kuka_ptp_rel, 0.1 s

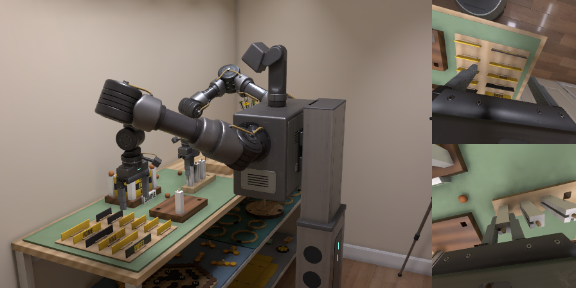R joints 113 24 -126 104 -59 14 -12, 524 -210 101, 0 0 -100, 0 -100 0, 24. L joints 130 47 -128 130 -68 16 167, 415 325 181, 0 0 -100, 0 100 0, 110. Torso joints 687. Base. Camera -464 1445 727, 44 -86 -25, -89 -45 -2

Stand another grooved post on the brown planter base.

R: PTP_REL {A1 0.88, A2 -0.18, A3 0.43, A4 -0.07, A5 -0.54, A6 1.04, A7 -0.63}
R: GRIP(0.0)
L: PTP_REL {A1 -0.04, A2 -0.04, A3 -0.01, A4 -0.10, A5 0.01, A6 0.02, A7 -0.06}
